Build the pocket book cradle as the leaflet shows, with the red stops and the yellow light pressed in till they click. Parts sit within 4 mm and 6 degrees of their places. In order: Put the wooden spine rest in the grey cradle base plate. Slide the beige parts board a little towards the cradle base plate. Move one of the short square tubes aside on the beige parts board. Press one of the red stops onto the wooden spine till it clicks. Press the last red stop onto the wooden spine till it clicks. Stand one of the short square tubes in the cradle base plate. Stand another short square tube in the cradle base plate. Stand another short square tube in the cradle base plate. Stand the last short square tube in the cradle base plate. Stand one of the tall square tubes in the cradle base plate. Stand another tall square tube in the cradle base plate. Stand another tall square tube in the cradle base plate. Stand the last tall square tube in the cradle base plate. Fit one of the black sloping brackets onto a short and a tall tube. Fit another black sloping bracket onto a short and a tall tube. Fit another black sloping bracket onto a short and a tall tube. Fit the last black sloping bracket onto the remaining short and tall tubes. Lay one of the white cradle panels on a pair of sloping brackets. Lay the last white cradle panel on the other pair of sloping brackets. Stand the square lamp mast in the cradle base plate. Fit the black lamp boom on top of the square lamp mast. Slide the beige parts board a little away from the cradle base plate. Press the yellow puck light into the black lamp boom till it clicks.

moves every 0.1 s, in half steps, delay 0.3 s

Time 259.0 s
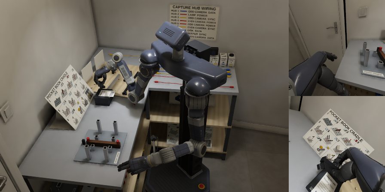C536 R406767652483598490403482481006t515534625i524554626m507556626r490543556l478542551e471786642 L466784483455580538586528543096t515512623i523394624m506394625r490460566l479461560e559792518

R506492413479470508500 L490486520500512500500t500488501i500515501m500512500
R512496414479470506500 L477476541498524502500i501514501m500512500
R514498416479470506500 L468468555498532502500t500487500i501511500m500512500
R516500415479470506500 L465464562498536502500t500488500i500511500m500512500
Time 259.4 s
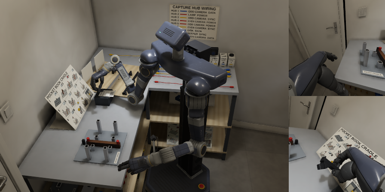C536 R404763633481594472412471463006t515534625i524554626m507556626r490543556l478542551e470787638 L466783483455580539587528541096t515510624i523399625m506396625r490460566l479461560e559791518

R518500415479470506500 L464462564498538502500t500487500i500511500m500512500
R518500415479470506500 L464462564500538502500t500487500i500511500m500512500
R521498421478470504500 L464462564500538502500t500488500i500505500m500512500
R526496426476470505500 L464462564498536502500t500497500i500505500m500505500
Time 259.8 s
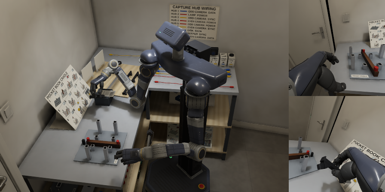C536 R407763613486588454423461449006t515534625i524554626m507556626r490543556l478542551e473789633 L459776496465581548594529518064t515493624i524416626m506413625r490460566l479461560e556789509

R531494431476470505500 L464460564499536504500t500498500i500504500m500505500
R536494436478470502500 L464460564501538504500t500501500i500501500m500501500e445458456
R542492443478470502500 L464462564498538502500t500494499i500503499m500504499r500500499l500500499
R545490447478470500500 L462462564498536502500t500498500i500501500m500501500r499500500
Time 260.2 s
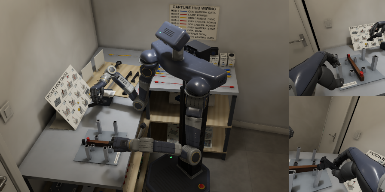C536 R412762595495578438437449441006t515534625i524554626m507556626r490543556l478542551e478791628 L451768510479581555595531491043t515482624i524425626m506425625r490460566l479461560e547782497

R550488452478470500500 L462462566500536502500t500496500i500503500m500502500r500500499
R555484457478470500500 L464460566500536502500t500500501i500499500m500499500r500500501
R558484460478470500500 L464460566499536504500i500499500r500500501
R560484462477470498500 L464462566499536504500t500501500r500500501
